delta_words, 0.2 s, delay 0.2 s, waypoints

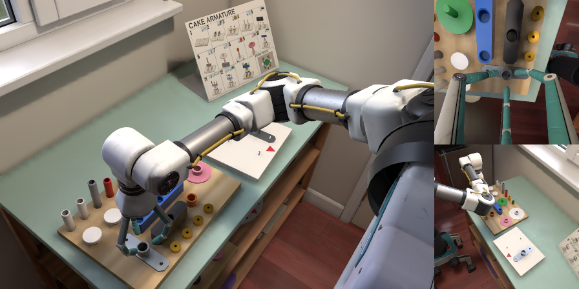R -126 753 456, 0 100 0, 52 0 -85, 43, tips 0 -28 199, 24 14 199, -24 14 199. Base. Camera 830, 5 69 73, 100 -7 0

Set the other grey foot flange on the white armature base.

R left 1 down 28 away 1 cw 1 open 1t500500500i500500500m500500500 B500500500
